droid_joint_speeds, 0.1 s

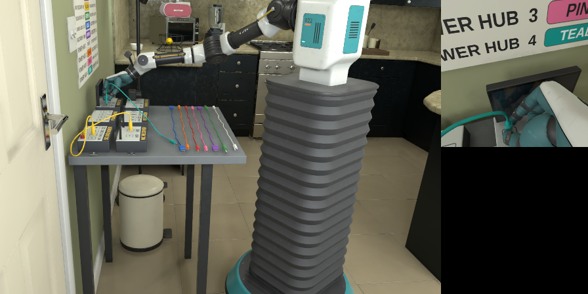R joints 15 58 48 70 -32 36, 444 -743 925, 57 27 -78, 42 -91 -2, 1, tips 16 35 124, 16 57 126, 6 45 63, -10 43 56, -22 42 51. Torso joints 415. Base. Camera 1242 800 1338, -65 -68 -34, -73 68 6

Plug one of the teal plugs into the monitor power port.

[-0.13, 0.02, 0.08, 0.04, 0.07, 0.06, 1.00, 0.000, 0.000, 0.000, 0.000, 0.000, 0.000, 0.000, 0.000, 0.000, 0.000, 0.000, 0.000, 0.000, 0.000, 0.000, 0.000, 0.000, 0.000, 0.00]
